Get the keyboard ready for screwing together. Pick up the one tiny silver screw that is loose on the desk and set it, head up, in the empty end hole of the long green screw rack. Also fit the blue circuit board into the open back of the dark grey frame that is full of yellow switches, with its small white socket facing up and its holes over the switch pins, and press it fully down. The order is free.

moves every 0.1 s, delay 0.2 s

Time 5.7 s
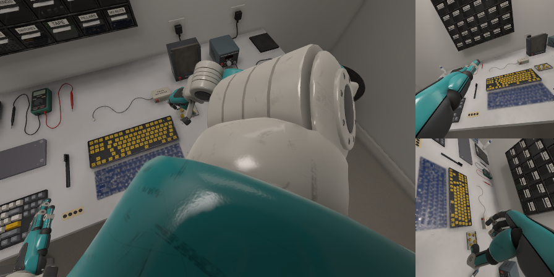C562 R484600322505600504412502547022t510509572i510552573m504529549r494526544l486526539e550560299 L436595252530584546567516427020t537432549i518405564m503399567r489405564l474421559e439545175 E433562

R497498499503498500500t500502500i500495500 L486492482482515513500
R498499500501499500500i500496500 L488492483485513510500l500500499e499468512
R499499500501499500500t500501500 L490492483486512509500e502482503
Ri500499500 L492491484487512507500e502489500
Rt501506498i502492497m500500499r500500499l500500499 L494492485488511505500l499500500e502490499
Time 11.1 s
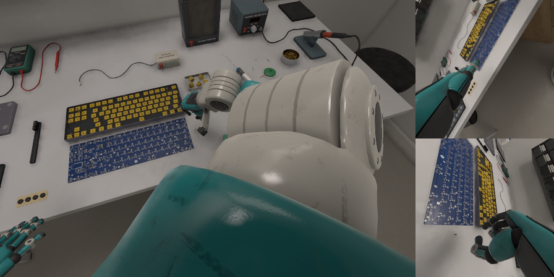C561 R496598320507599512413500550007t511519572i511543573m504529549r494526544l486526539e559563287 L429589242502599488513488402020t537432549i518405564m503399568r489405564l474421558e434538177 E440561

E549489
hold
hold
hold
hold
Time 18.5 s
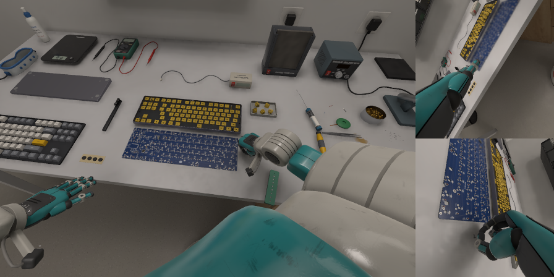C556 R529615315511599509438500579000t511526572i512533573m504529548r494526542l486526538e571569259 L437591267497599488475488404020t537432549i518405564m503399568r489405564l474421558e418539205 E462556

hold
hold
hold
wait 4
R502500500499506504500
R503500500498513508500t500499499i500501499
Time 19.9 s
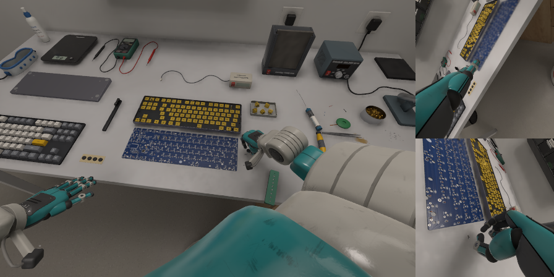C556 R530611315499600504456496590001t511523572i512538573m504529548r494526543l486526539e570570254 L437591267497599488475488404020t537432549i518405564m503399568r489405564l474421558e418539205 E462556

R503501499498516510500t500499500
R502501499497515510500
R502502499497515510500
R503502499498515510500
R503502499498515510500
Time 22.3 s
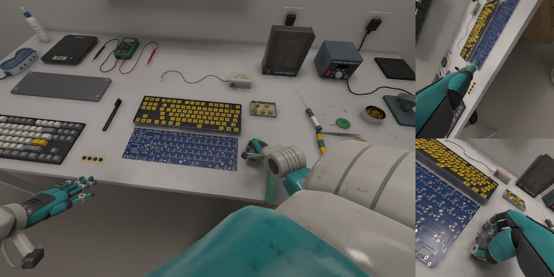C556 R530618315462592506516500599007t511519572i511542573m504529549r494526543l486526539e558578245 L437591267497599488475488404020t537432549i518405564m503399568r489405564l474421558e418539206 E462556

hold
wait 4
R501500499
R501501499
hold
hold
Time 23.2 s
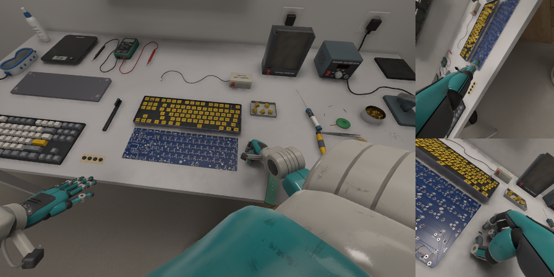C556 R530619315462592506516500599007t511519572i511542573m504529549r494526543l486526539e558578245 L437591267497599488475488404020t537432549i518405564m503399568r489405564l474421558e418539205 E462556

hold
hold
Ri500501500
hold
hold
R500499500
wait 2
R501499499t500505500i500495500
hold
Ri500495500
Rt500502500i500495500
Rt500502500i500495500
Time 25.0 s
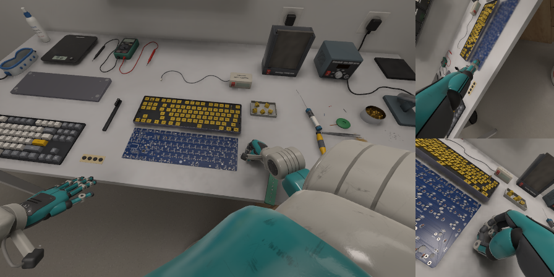C556 R530619315462592506516500599000t511525572i512534573m504529549r494526543l486526539e558578245 L437591267497599488475488404020t537432549i518405564m503399568r489405564l474421558e418539205 E462556

Ri500499500m500500499
Rl501500499
hold
hold
R501499500i500499499
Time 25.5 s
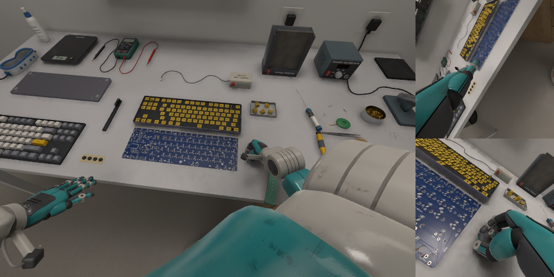C556 R530619315462592506516500599000t511524571i512534573m504529548r494526542l486526539e558578245 L437591267497599488475488404020t537432549i518405564m503399568r489405564l474421558e418539206 E462556

R501498500
R500496499
R500494499
R501492499
R501490499
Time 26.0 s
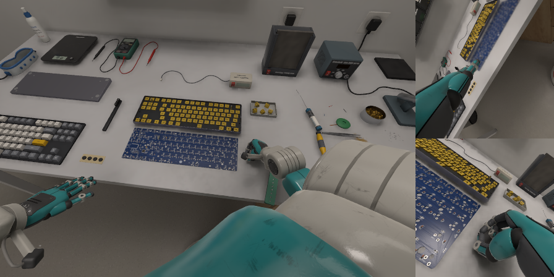C556 R530618315462592506516500599000t511524572i512534573m504529548r494526542l486526538e558578244 L437591267497599488475488404020t537432549i518405564m503399568r489405564l474421558e418539205 E462556

R501489499
R501489500
hold
R500498499
hold
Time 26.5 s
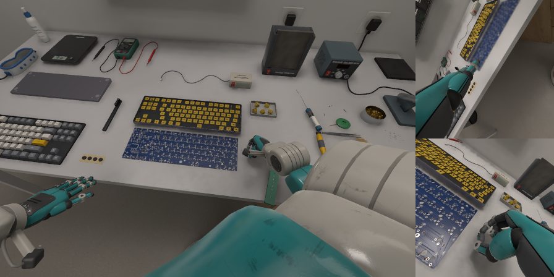C556 R530613315462592506516500599000t511524572i512534573m504529548r494526542l486526538e559577244 L437591267497599488475488404020t537432549i518405564m503399568r489405564l474421558e418539206 E462556

hold
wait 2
Rt501501500
hold
hold
R501505500
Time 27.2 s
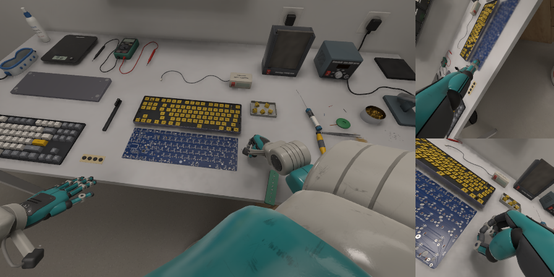C556 R530613315462592506516500599000t511524572i512534573m504529548r494526542l486526538e559577244 L437591267497599488475488404020t537432549i518405564m503399568r489405564l474421558e418539206 E462556

R501510499
R501511499
R501510500t500501500i500499500
R500508500
R500505500
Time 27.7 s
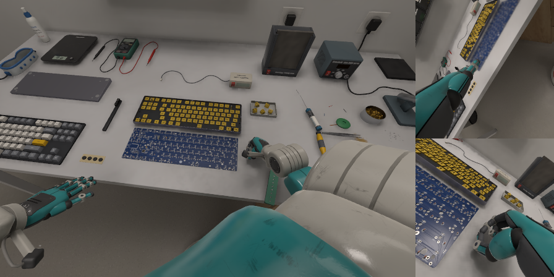C556 R530616315462592506516500599000t512524572i512534573m504529548r494526542l486526538e558578244 L437591267497599488475488404020t537432549i518405564m503399568r489405564l474421558e418539206 E462556

R501503499
hold
Ri500499499
R500500500
Rt500499500i500502500
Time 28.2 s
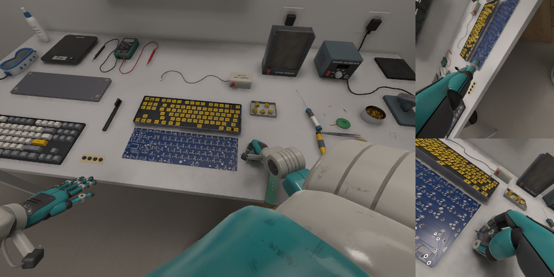C556 R530619315462592506516500599000t512525572i512534573m504529548r494526542l486526538e558578244 L437591267497599488475488404020t537432549i518405564m503399568r489405564l474421558e418539205 E462556

Rt500495500i499507500m500500501r500500501l500500501
Rt500493500i499511500
Ri499509500
hold
hold
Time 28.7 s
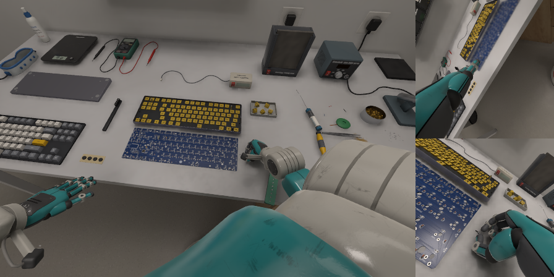C556 R530619315462592506516500599004t512521572i512540573m504529548r494526543l486526539e557578245 L437591267497599488475488404020t537432549i518405564m503399568r489405564l474421558e418539205 E462556

hold
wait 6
R501498499
R501497499500501501500
R500497499502506501500e494502496
R499498499504512501500e488504492
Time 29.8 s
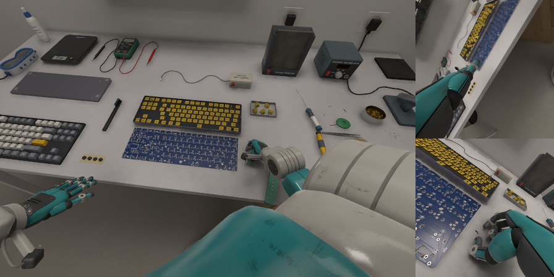C556 R530619315462592506516500599009t511517572i511545573m504529549r494526543l486526539e558578245 L437591267497599488475488404020t537432549i518405564m503399568r489405564l474421558e418539205 E462556

R499499499504513502500
R499500499503510501500e489504494
R499502499502506501500
R500503499e502500501
hold
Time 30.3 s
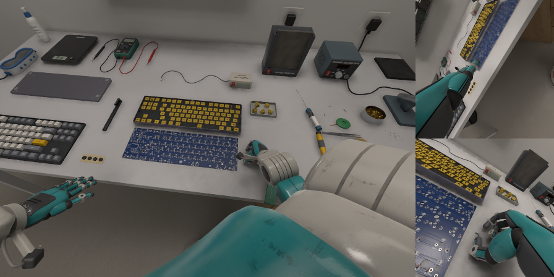C556 R530618315462591518533495594009t511517572i511545573m504529549r494526543l486526539e553579241 L437591267497599488475488404020t537432549i518405564m503399568r489405564l474421558e418539206 E462556

R501500500
hold
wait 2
Rt500506500i500495500
hold
Ri501495500
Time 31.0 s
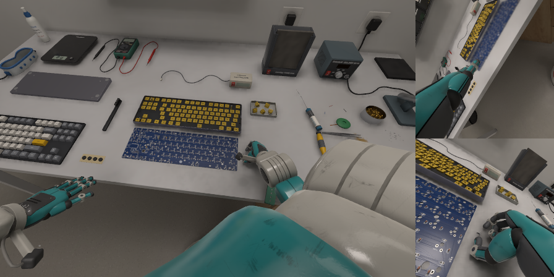C556 R530619315462591519534495594009t511518572i511545573m504529549r494526543l486526539e553579241 L437591267497599488475488404020t537432549i518405564m503399568r489405564l474421558e418539205 E462556

Ri501495500
Ri501495500
Rt500501500i500495500
Rt500503500i500495500
Rt500504500
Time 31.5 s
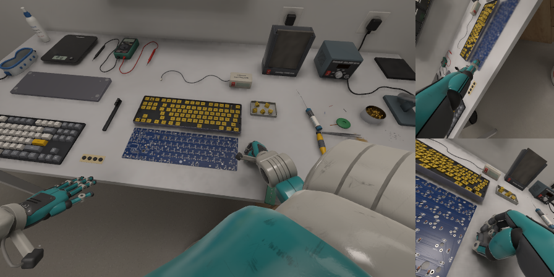C556 R530619315462591519534495594000t512523572i512536573m504529549r494526543l486526539e554579241 L437591267497599488475488404020t537432549i518405564m503399568r489405564l474421558e418539205 E462556

Rt500504500
Rt500500499i500499499
hold
Rm500500499r500500499
Rt500501500i500498499l500500499
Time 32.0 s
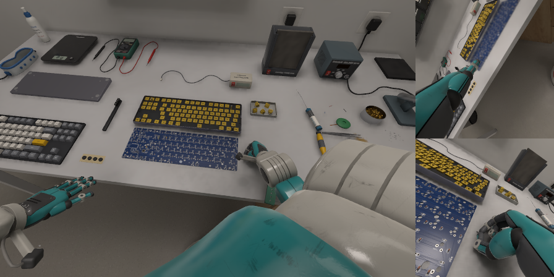C556 R530619315462591519534495594000t511525572i512534573m504529549r494526543l486526539e554579241 L437591267497599488475488404020t537432549i518405564m503399568r489405564l474421558e418539206 E462556

Rt500501500
hold
hold
Ri500499499
hold
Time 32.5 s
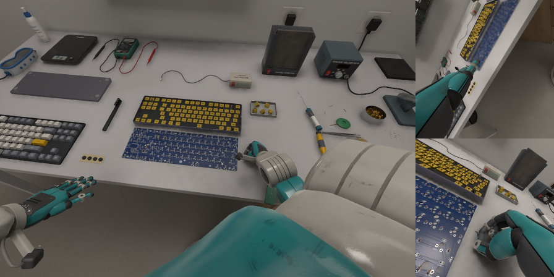C556 R530619315462591519534495594000t511525572i513533573m504529548r494526542l486526538e554579241 L437591267497599488475488404020t537432549i518405564m503399568r489405564l474421558e418539205 E462556

hold
hold
hold
hold
R501499499
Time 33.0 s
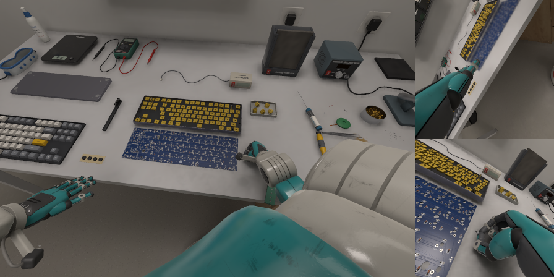C556 R530619315462591519534495594000t511525572i513533572m504529548r494526542l486526538e554579241 L437591267497599488475488404020t537432549i518405564m503399568r489405564l474421558e418539205 E462556

R501498499e504498502
R501496500e507497503
R501494500e507497503
R500493499e506498503
R500492499e507498503
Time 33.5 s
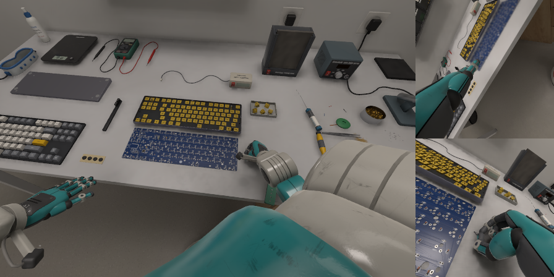C556 R530618315462591519534495594000t511525572i513533572m504529548r494526542l486526538e555579242 L437591267497599488475488404020t537432549i518405564m503399568r489405564l474421558e418539206 E462556

R501492499e507497503
R501492500e506497503
Re503498503
hold
hold
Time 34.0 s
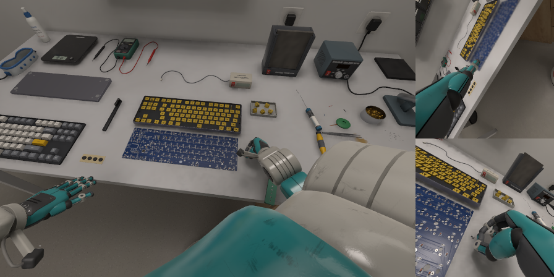C556 R530614315462591519534495594000t511525572i513533572m504529548r494526542l486526538e559577243 L437591267497599488475488404020t537432549i518405564m503399568r489405564l474421558e418539206 E462556

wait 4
Ri500500499
Rt500497500i499505501m500500501r500500501l500500501
Rt500494500i499509501
Rt500494500i499510501
Ri499507500
Rt500498500
hold
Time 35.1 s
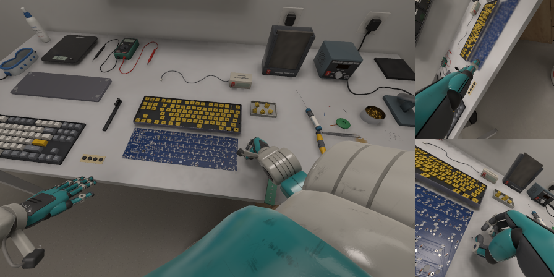C556 R530614315462591519534495594005t511520572i512541573m504529549r494526543l486526539e559577243 L437591267497599488475488404020t537432549i518405564m503399568r489405564l474421558e418539206 E462556

hold
R500500499500504500500
R499502498499510499500e488507498
R498504498499515499500e485508499
R498504499499517499500e483508500
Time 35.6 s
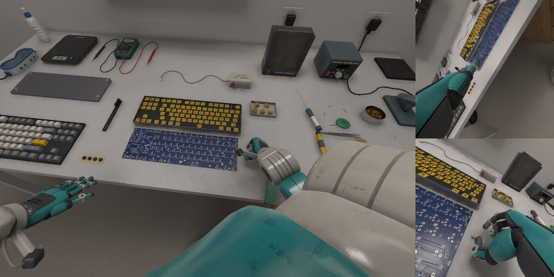C556 R529614315463591520538495592009t511518572i511544573m504529549r494526543l486526539e558577242 L437591267497599488475488404020t537432549i518405564m503399568r489405564l474421558e418539206 E462556

R499504499499517500500e483508501
R499505499499516500500e486507503
R499506499499512499500e491505504
R500506499499506499500e497502505
R501506500500502500500e502500504
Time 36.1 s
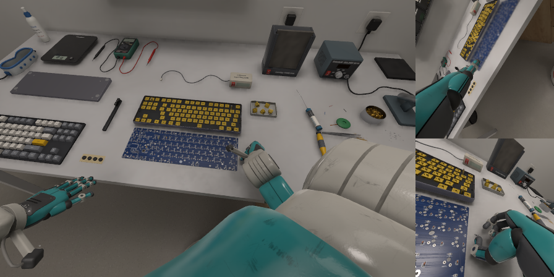C556 R529617315471592528563496578009t511518572i511544573m504529549r494526543l486526539e551581242 L437591267497599488475488404020t537432549i518405564m503399568r489405564l474421558e418539206 E462556

Re504499504
R501502499
hold
hold
hold
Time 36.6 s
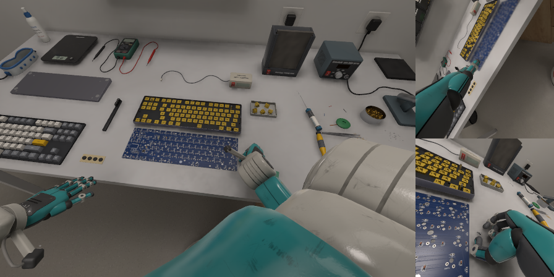C556 R529619315472592529566496575009t511518572i511544573m504529549r494526543l486526539e551581243 L437591267497599488475488404020t537432549i518405564m503399568r489405564l474421558e418539205 E462556

hold
hold
R501500501e503500505
Re505500506
hold
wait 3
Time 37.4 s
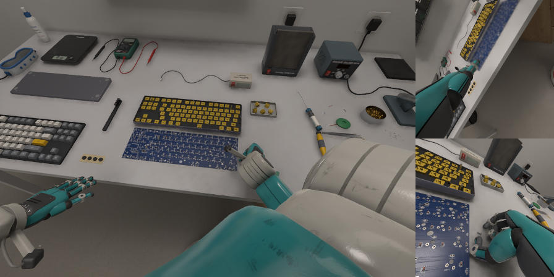C556 R529619315472592529566496575009t511518572i511544573m504529549r494526543l486526539e552581244 L437591267497599488475488404020t537432549i518405564m503399568r489405564l474421558e418539205 E462556

hold
Rt500507500i501495500
hold
Rt500505500i501495500
Ri500495500
Ri500495500
Rt500501500i501495499
Rt500503500i501496499
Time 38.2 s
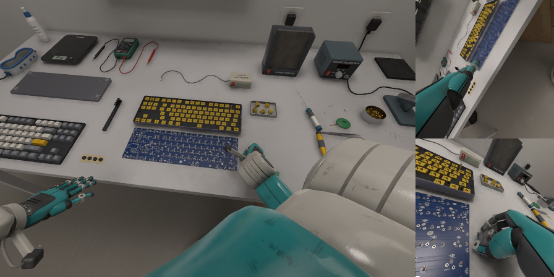C556 R529619315472592529566496575000t512524572i512538573m504529549r494526543l486526539e552581244 L437591267497599488475488404020t537432549i518405564m503399568r489405564l474421558e418539205 E462556

Rt500502500i500499500
Rt500500499
Ri500499499
Rm500500499l500500499
Rt500501500r500501499
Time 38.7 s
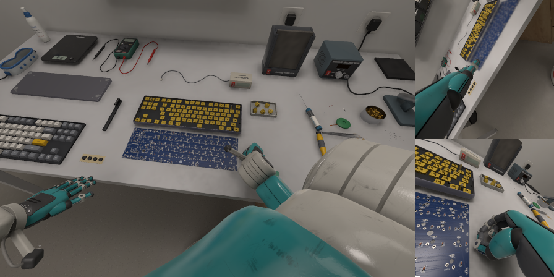C556 R529619315472592529566496575000t511525572i512535573m504529549r494526543l486526539e552581244 L437591267497599488475488404020t537432549i518405564m503399568r489405564l474421558e418539206 E462556

Ri500499500
hold
hold
hold
R500499500
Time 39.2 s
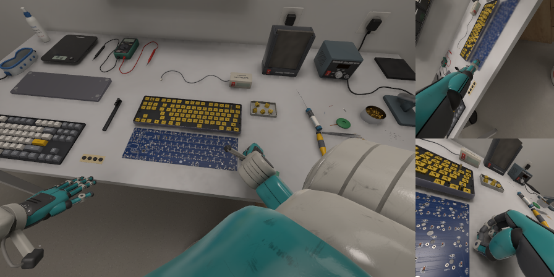C556 R529619315472592529566496575000t511525572i512534573m505529548r494527542l486526538e552581244 L437591267497599488475488404020t537432549i518405564m503399568r489405564l474421558e418539205 E462556

R500497500e505499505
R501496500e508497507
R501494500e507497506
R501492499
R501490499
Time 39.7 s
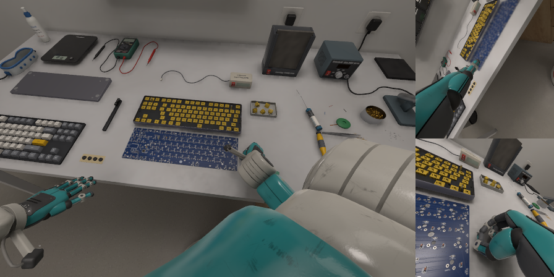C556 R529618315472592529566496575000t511525572i512534573m505529548r494527542l486526538e554580246 L437591267497599488475488404020t537432549i518405564m503399568r489405564l474421558e418539205 E462556

R501489499
R500490500
R500494500
R501497500
hold
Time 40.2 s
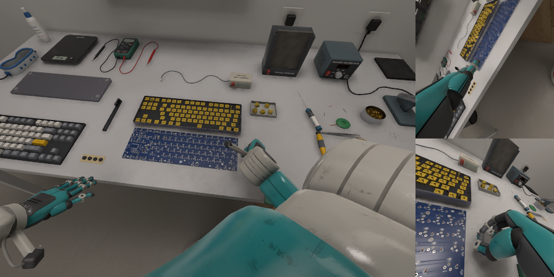C556 R529614315472592529566496575000t511525572i512534573m505529548r494527542l486526538e556579246 L437591267497599488475488404020t537432549i518405564m503399568r489405564l474421558e418539206 E462556

hold
hold
R504497496498495494500
R508495494497490488500
R509494493496488486500
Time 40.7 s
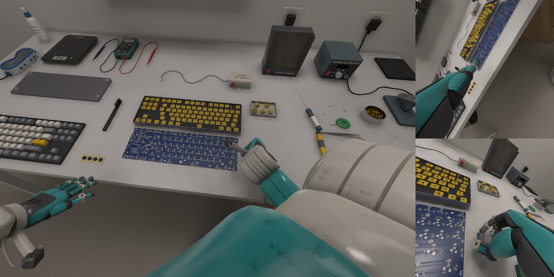C556 R529613315472592529566496575000t511525572i512534573m505529548r494527542l486526538e556579246 L437591267497599488475488404020t537432549i518405564m503399568r489405564l474421558e418539205 E462556

R509494493496489486500
R509493492496489486500
R509494492496488486500
R509494493496488486500e515490507
R509494493497489486500e514490508
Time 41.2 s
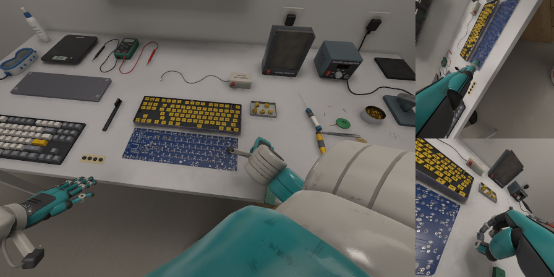C556 R533610312491598519548488587000t511525572i512534573m505529548r494527542l486526538e563576248 L437591267497599488475488404020t537432549i518405564m503399568r489405564l474421558e418539205 E462556

R509495492497489486500
R509496492496488486500
R509497492496488486500
R509498492496489485500
R509499492496489485500
